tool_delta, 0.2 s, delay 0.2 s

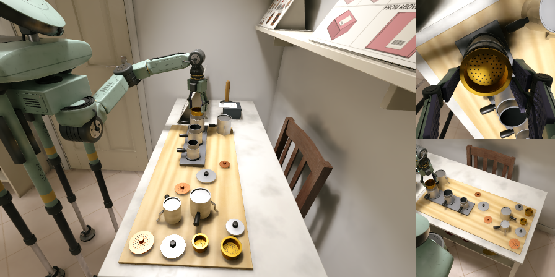R -46 424 1012, 0 100 0, 88 0 -48, 70. Base. Camera 584, 1 52 86, 100 -3 0

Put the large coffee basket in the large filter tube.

R500500509500500500490 B500500500
